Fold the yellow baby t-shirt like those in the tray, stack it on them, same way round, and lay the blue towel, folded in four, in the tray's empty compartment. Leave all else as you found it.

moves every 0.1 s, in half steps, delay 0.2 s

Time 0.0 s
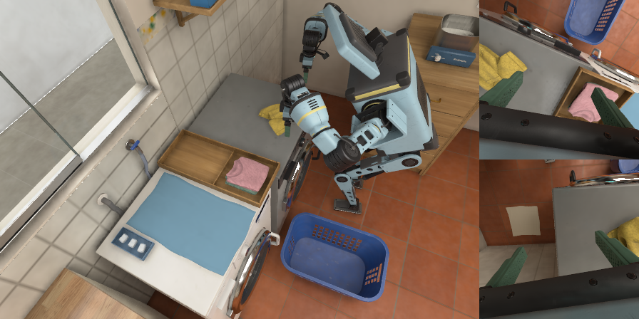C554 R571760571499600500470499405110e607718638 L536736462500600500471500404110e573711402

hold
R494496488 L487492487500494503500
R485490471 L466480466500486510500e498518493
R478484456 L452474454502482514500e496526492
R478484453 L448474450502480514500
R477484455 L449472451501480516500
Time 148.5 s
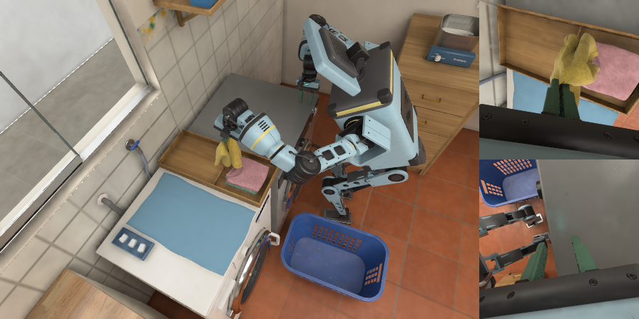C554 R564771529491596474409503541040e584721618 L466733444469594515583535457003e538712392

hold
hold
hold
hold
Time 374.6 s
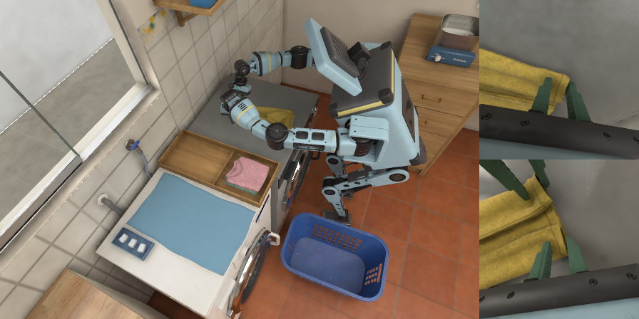C554 R475786550481593467410497543024e561741583 L469787525500596528401496513024e522743454

R493488510498512499500 L487488497502486497500
R503482510496524495510 L496480492505474494509
R506478509495528494500 L500478487506470492500
R507478508493530492503 L500480487504470491500
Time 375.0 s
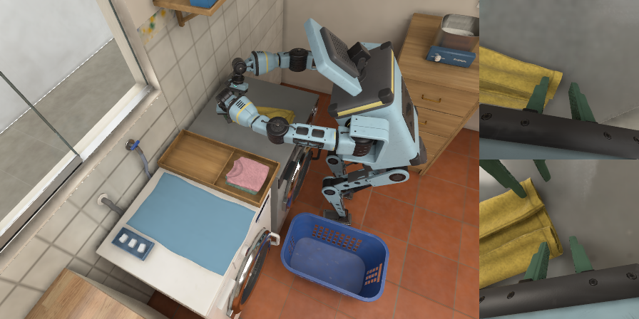C554 R472785552480592467411497546033e559739577 L465785525500596529400498508033e523741460

R504488505493530492500 L499488492504468491500
R500496503493528492500 L500494500506468492505
R499500502495528494500 L500498500506470492500e496500482
R500500500495530494505 L501500498504470491503
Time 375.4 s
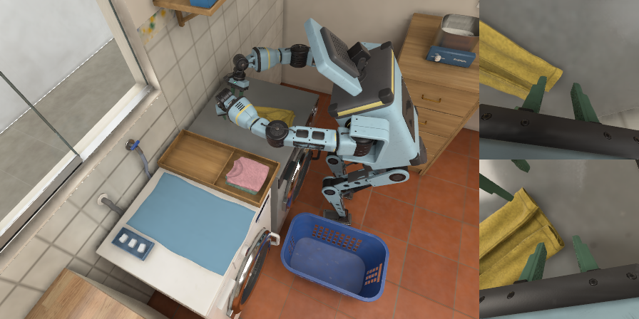C554 R473781553478592468424505564043e560738583 L465781523499595532401504485040e522740454

R500498500493530492500 L500498500504468491500
R499500502495526494500 L502500501506472492500
R499500502497516498500 L500500500504482495500
R500500500498506499500
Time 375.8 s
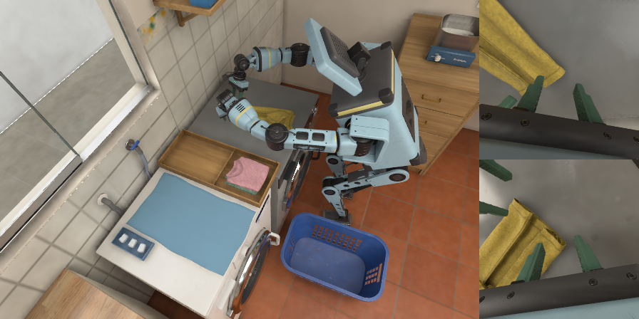C554 R473780553476592469440512579048e561738584 L465781523497594535408511462048e521741451

hold
L502500501
hold
R500502500 L500502500
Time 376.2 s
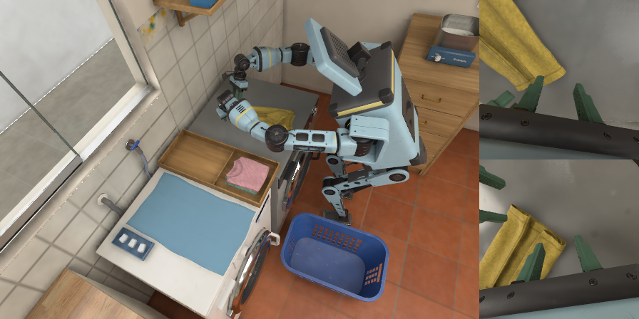C554 R473780554475592469446514583048e561738585 L465781523496593536412514455048e521741450

R501512498 L503512500
R504524498 L506524499
R506528499 L507530498
R503528500 L508528499
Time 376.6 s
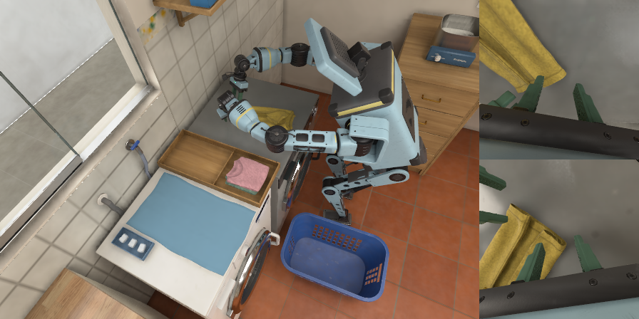C554 R473783553475592469446514583048e562739586 L465783523496593536412514455048e521743449

R503520500 L506520499
R500512500 L501510498
R500508500 L500508500
R500508500 L500508500
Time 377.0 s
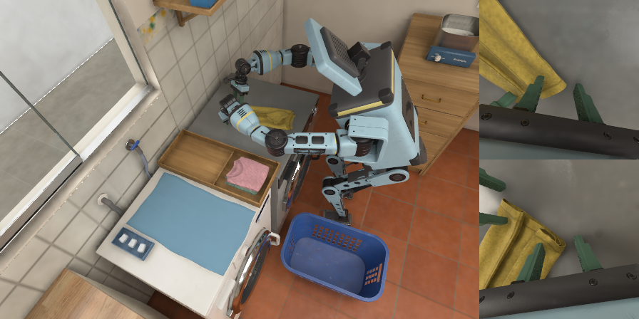C554 R473787553475592469446514583048e562741587 L466787523496593536412514455048e521746447

L500506500
hold
R500502500
hold
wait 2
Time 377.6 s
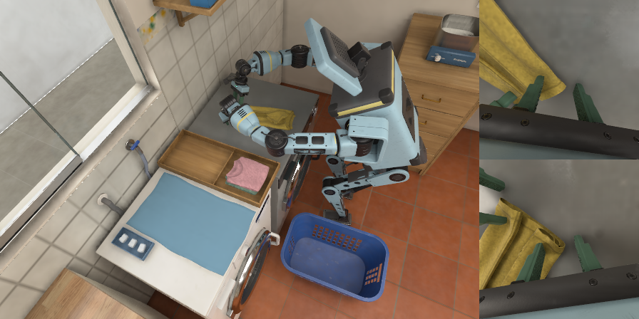C554 R473788553475592469446514583048e562742587 L466788523495593536412513455048e521746447

R501502498500500500491 L502504501501500498490
R504502495500500500481 L506506502501500498481
R505502494 L509506504
R505502494500500500490 L511504506498502499490
R504502495 L511506506
R504502495500500500490 L508504506501500498490
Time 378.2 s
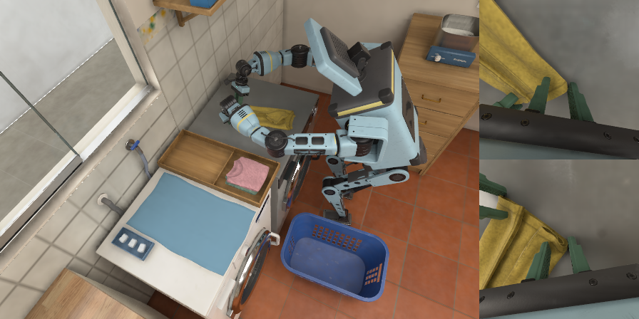C554 R474788552475592469446513583022e562742588 L467788523496593537412514455023e521746446

R503504492 L506504505
R502504494500500500495 L506506502500500500494
R505504494 L505506504500500500495
R504506495 L503508502e500496497
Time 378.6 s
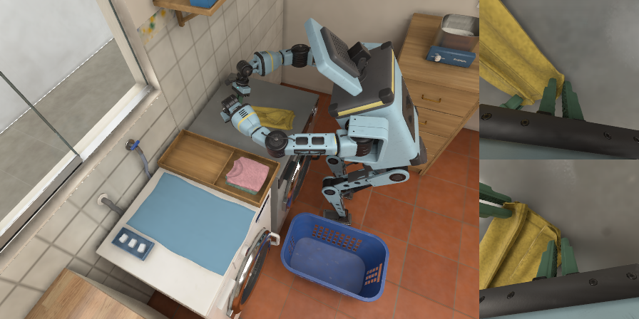C554 R475788551475592469446513583009e563742589 L469789524496593537412514455011e521747446

L503508502
hold
hold
R502474497502494501500 L503476500498506503500
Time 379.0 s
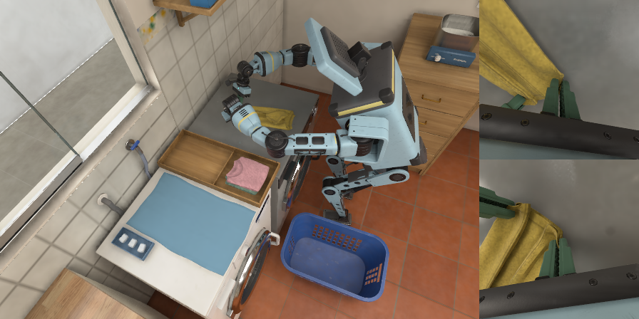C554 R476788550475592469446513583004e563742589 L470788525496593537412514455005e521746445

R505444496505488504500 L504446498497512508500
R510432497505486506500 L508432496498512509500
R515440497505488506500 L514440495498512509500
R521448496505488506500 L519448495498514509500
